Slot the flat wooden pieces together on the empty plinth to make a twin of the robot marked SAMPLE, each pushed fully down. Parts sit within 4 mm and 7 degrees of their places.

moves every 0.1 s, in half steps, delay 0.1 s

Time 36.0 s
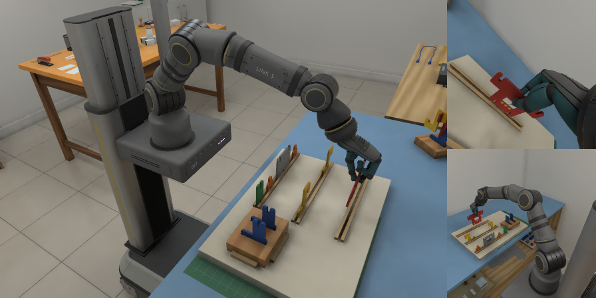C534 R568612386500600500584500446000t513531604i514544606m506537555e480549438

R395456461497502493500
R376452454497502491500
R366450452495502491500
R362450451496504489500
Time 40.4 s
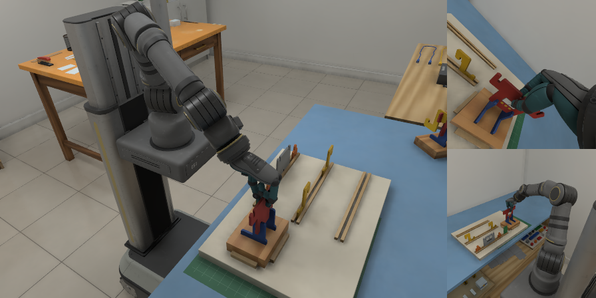C534 R516607365507600496581492443000t513527604i514544606m506537555e448539442

R502468500t500487500i498521499m500500505
R509452508t500491500i499513498m500500505
R521442518t500497500i500505499m500500502
R545446538502498502500t500502500m500500502
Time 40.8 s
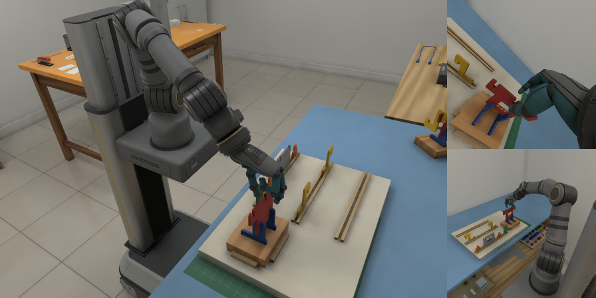C534 R516602366507600496581492443018t513517604i512560605m506536559e448538443

R566458557503498505500m499500503
R582478572503496507500m499500502
R589494579503496509500m500500502
R589518579505496509500
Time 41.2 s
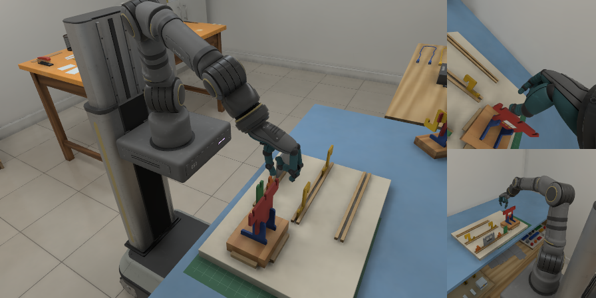C534 R526596375505600498582495444016t513519604i513559605m505536561e452536448

R583538574505496507500
R569558560503496507500
R552570545
R532570527502498502500
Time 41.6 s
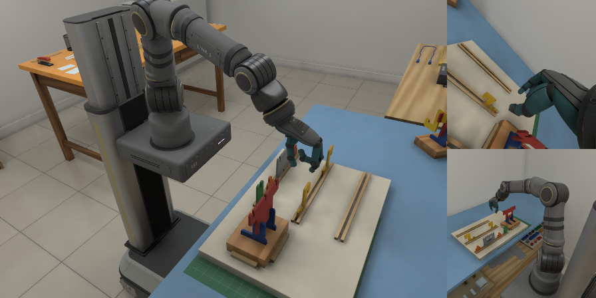C534 R538602386501600500584499445016t513520604i513559605m506536562e458536450

R518560515
R507540507
hold
hold
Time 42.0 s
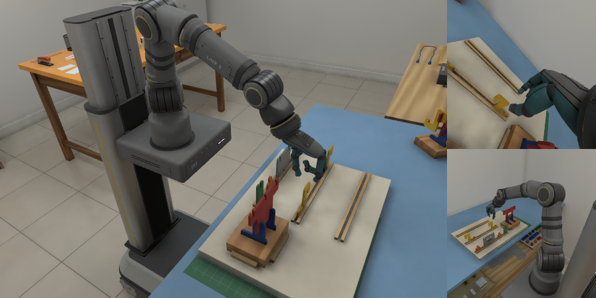C534 R541611389500600500584500446016t513520604i513559605m506536562e461537447

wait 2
R500500498
R500502498t500503500i500498500
R500516498t500505500i500496500
R500530498
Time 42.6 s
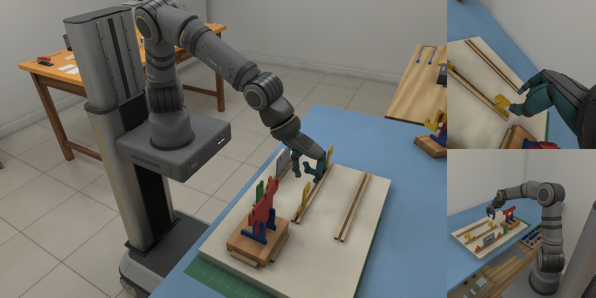C534 R541611389500600500584500446015t513520604i513559605m506536562e461537447

R500542500t500504500i500496500
R500546500t500504500i500496500
R500540500t500504500i500496500
R500530500t500504500i500496500
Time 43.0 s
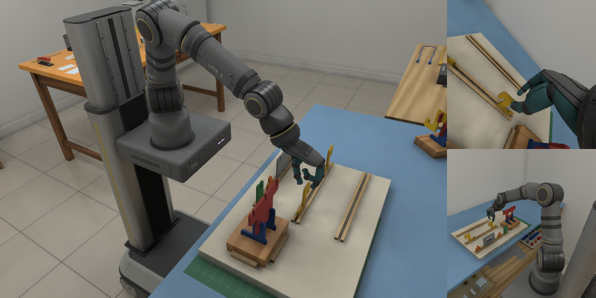C534 R541617389500600500584500446007t513526604i513554605m506536562e462538445

R500518498t500504500i501496500
Rt500504500i501496500
Rt500504500i501496500
R500500500t500505500i500496500
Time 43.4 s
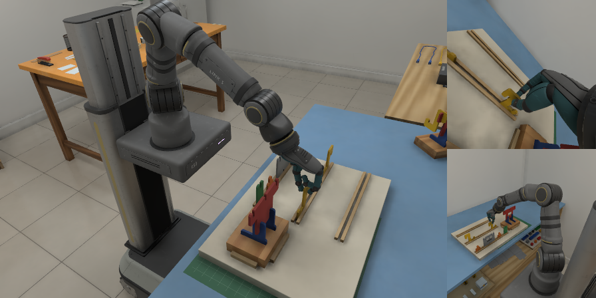C534 R541621389500600500584500446000t513530605i514549605m506536563e462539444

Rt500505500i500496500
Rt500502499i500498499
R500496500t500505498i501494498m500500498
R500492500t500506497i501493497m500500497
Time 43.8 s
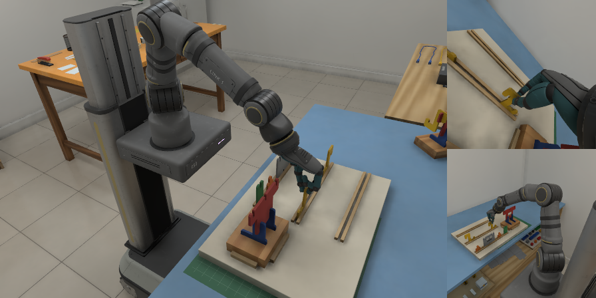C534 R541621389500600500584500446000t513533605i513548606m506536563e462539444

R500480500t500507498i501493498
R500468500t501507498m500500497
R500458498m500500497
R500452498
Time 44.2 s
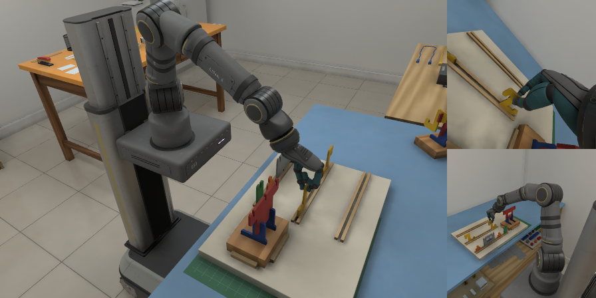C534 R541618389500600500584500446000t513533604i514547605m506536559e462538445

R500462498m500500497
hold
hold
Rm500501498
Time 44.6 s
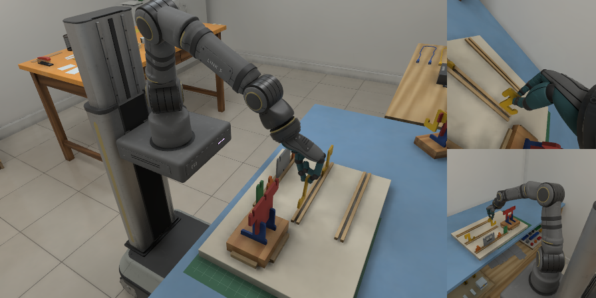C534 R541612389500600500584500446000t513533605i514547605m506537556e461537447

hold
hold
R498478500500504500500
R498454500500510500500
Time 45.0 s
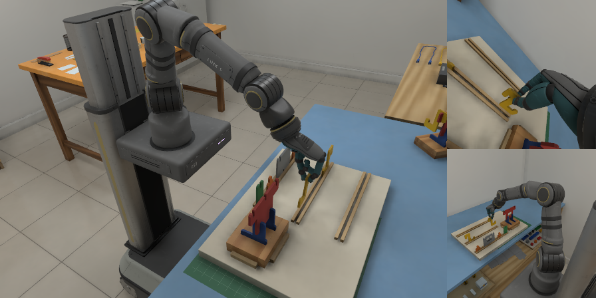C534 R541612389500600500584500446000t513533605i514547605m506538554e461537447

R496426497498522500500
R493410495498534500500
R489404490498544500500
R485408490498550500500
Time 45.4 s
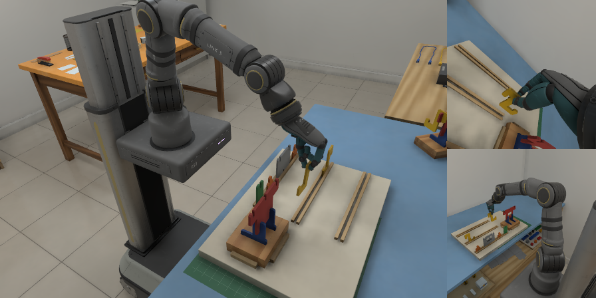C534 R540601388500600499577499436000t513533605i514547605m506538554e461535452

R482416485498552500500
R479424482498552500500
R475432480498552500500
R471440477498552500500
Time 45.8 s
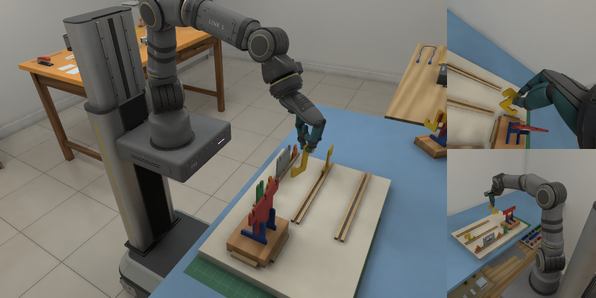C534 R538588386500600499556499417000t513533604i514547605m506538554e462533457

R466448472498552500500
R462456470498552502500
R457464467498552502500
R453472464498552502500
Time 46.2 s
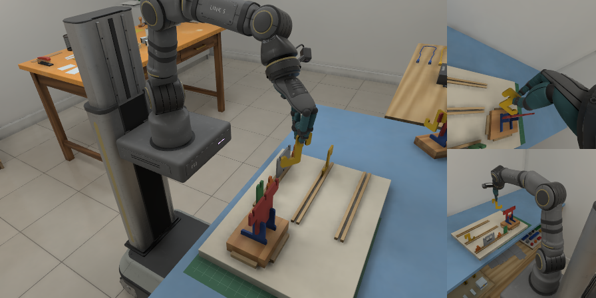C534 R532580382500600498531498405000t513533604i514547605m506538554e462533459

R449482461496552499500
R450490460496552499500
R448496459498552500500
R448500459498552500500
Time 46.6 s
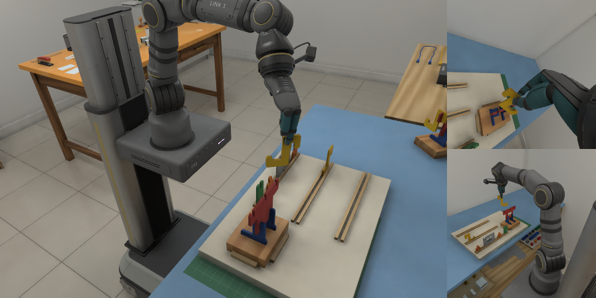C534 R525577376500600497503497400000t513533604i514547605m506538554e463534457

R444504457498552500500e506510473
R442508456498552500500e507512469
R439516454498552502500
R439524454498552502500
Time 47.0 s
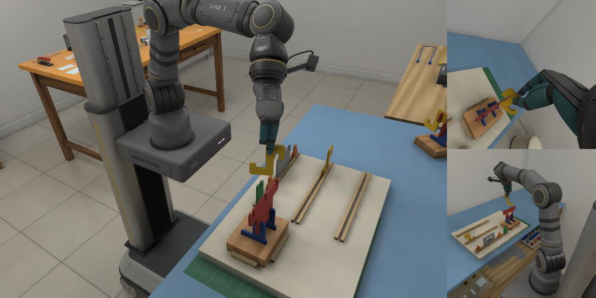C534 R516578369499600496475496403000t513533604i514547605m506538554e465535453

R439538452498550502500
R441554454498548500500
R451566462498538500500
R464572472498526500500
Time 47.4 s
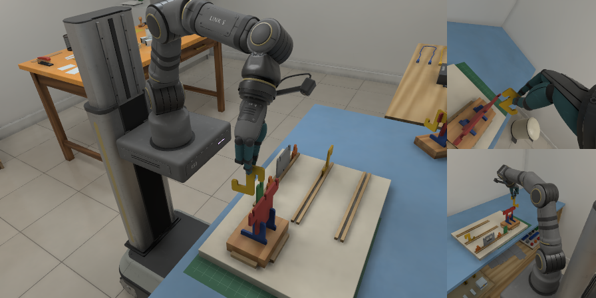C534 R507584362498600496450495413000t513533604i514547606m506538554e467538448

R478562484
R487548492
R494528497
hold
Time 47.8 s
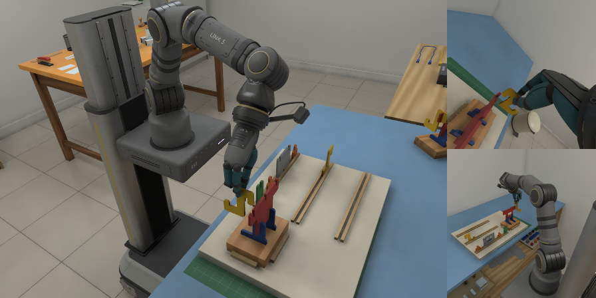C534 R503593359497600495443495418000t513533604i514547606m506538554e467540445

hold
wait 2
R502500498
R507502495500502502500
R511504494
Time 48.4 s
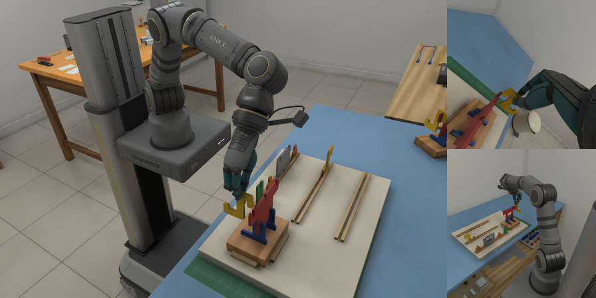C534 R503594359497600495443495418000t513533604i514547606m506538554e467540445

R513506492498502502500
R513506492
R511506494
R509508495
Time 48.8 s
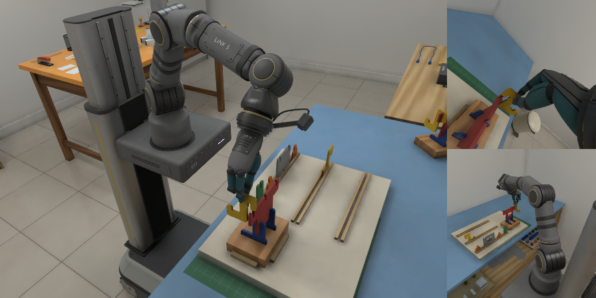C534 R504595358496600495442494418000t513533604i514547606m506538554e469541443

R505512497
R502514498
R500516500
R500516500
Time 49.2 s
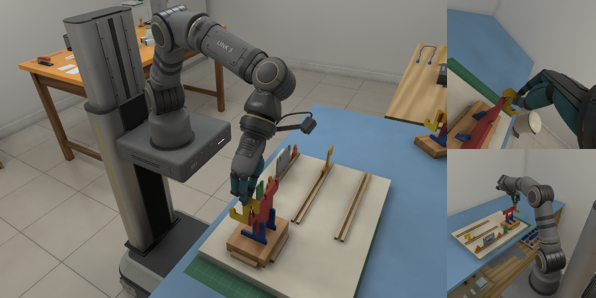C534 R506597358496600494442493419000t513533604i514547606m506538554e470542443

R500516500500500502500
R500514498
R502514498
R502516498
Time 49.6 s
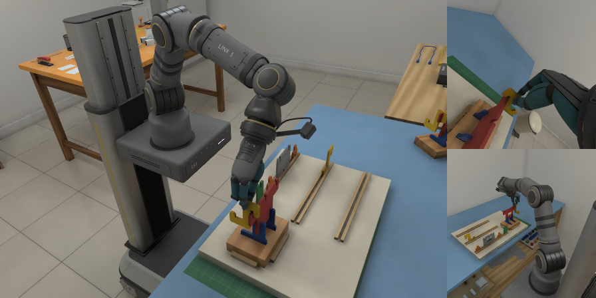C534 R506599358496600494442493419000t513533604i514547606m506538554e470542442

R502516498
R502516498
R500516500
R500514500
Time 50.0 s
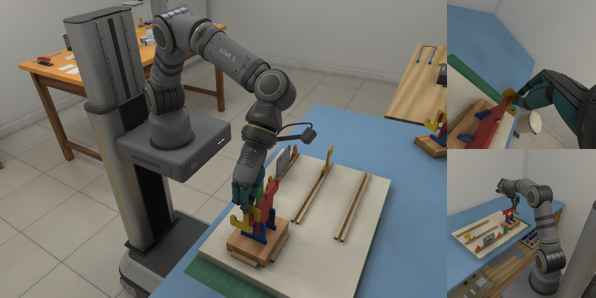C534 R506602357495600494443493419000t513533604i514547606m506538554e471542442

R500512500
hold
hold
hold
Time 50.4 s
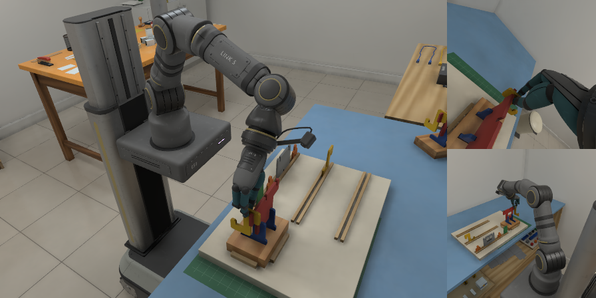C534 R506604357496600494443493419000t513533604i513547606m506538554e471543442

hold
hold
R502502500t500506498i501492497
hold
hold
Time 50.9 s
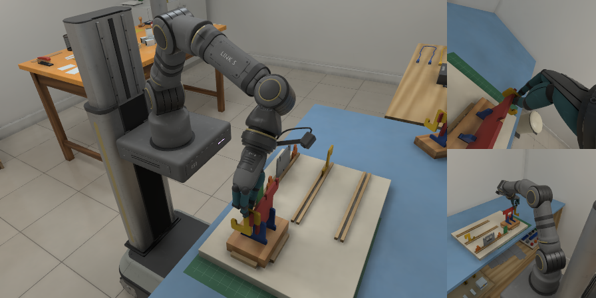C534 R506604357496600494443493419000t513533604i513547605m506538554e471543441

Ri501493497
Rt500503499i500497499
R500500500t500499500i500500501
R500498500i500501500
R500494500t500498500i500501499
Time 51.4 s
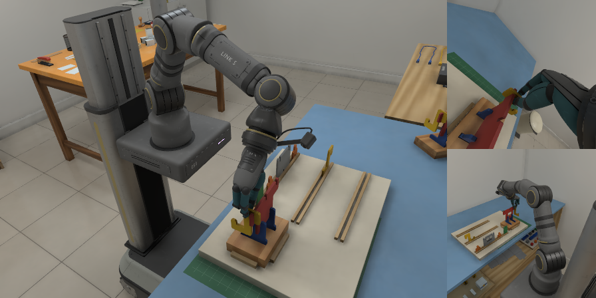C534 R506604358496600494443493418000t512533605i513548606m506538554e471543441

R500492500t500498500i500502499
R500490500t500497500i499504500
R500480498t500491500i499509500m500499503
R502468500t501490500i500509500m500498504
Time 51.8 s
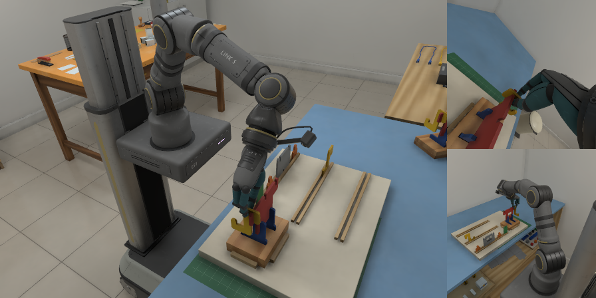C534 R506603358496600494443493418001t512530605i513550605m506538554e471543442

R512452512500496500500i500507500m500500502
R527446531502488500500m500499503
R546454552502476502500t500498500m500500505
R562470569502464500500
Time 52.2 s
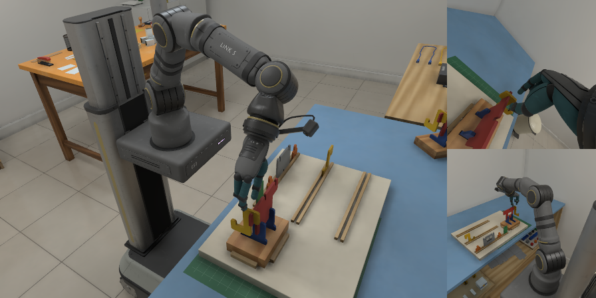C534 R508597359496600494444493417014t513521605i513559605m506536557e470541443

R567488576502456500500
R565500575502452500500
R560508570504450501500
R557512564504450501500
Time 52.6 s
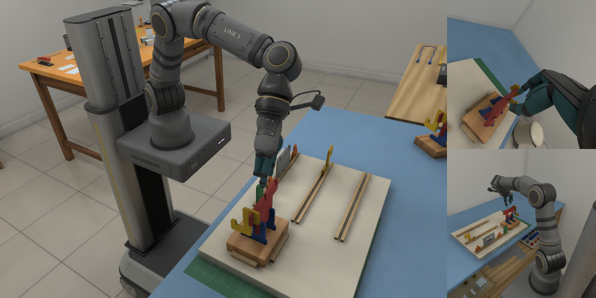C534 R517594370496600494463493407015t513520605i513559605m506536562e469537451

R555512562504450501500
R553514559504450501500
R552514557502450500500
R548512554502450500500
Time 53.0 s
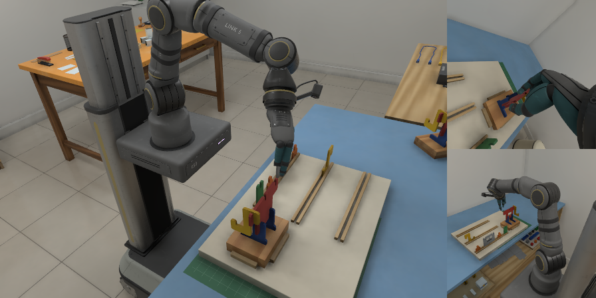C534 R526596380497600495489495401015t513520605i513559605m506536562e466535456

R548512554502450500500
R546512554504450499500
R548512554504450499500
R548512554504450499500
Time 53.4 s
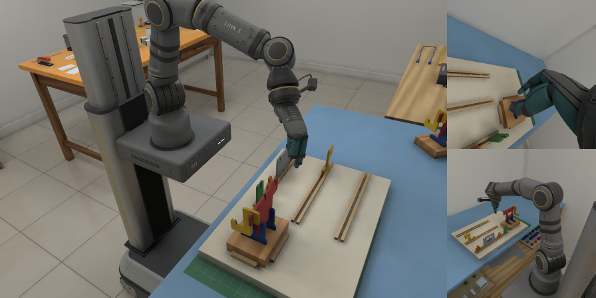C534 R533598389498600495516496401015t513520605i513559605m506536562e464533460

R548512554504450501500
R550512555504450501500
R550514555504450501500
R554514557502450498500
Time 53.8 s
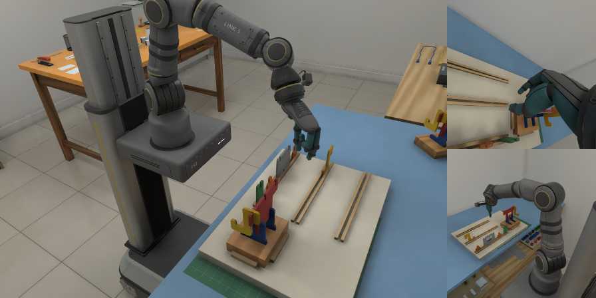C534 R541600398499600497542498409015t513520605i513559605m506536562e464533462

R555516562502450498500e500502490
R559516564504450499500e504504486
R562518569504450501500e509506481
R567520576504452501500e516508478
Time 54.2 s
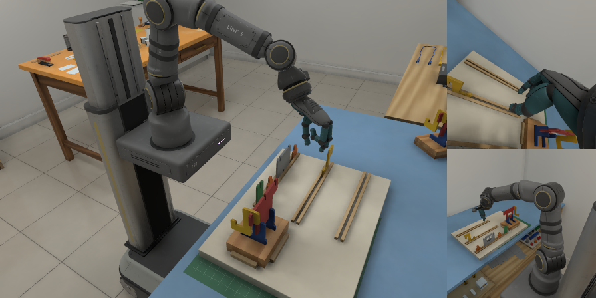C534 R549602408500600498565499424015t513520605i513559605m506536562e464533461

R570528578502458500500
R569532576502466498500
R557538564
R541538547
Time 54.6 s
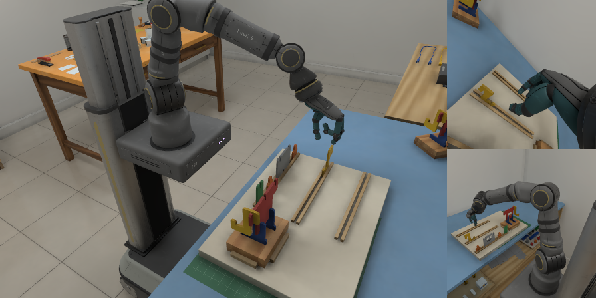C534 R560606420499600499581500442015t513520605i513559605m506536562e467535457

R524530526
hold
hold
hold
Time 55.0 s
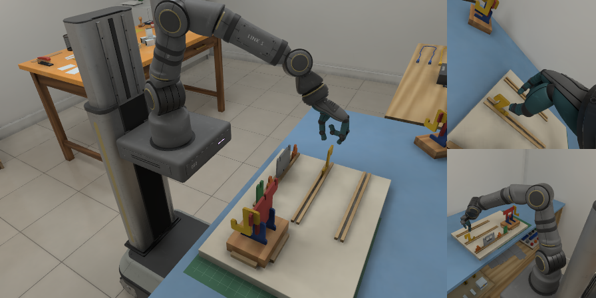C534 R565611426500600500584500445015t513520605i513559605m506536562e471536456

hold
hold
hold
R498498500
R498498498
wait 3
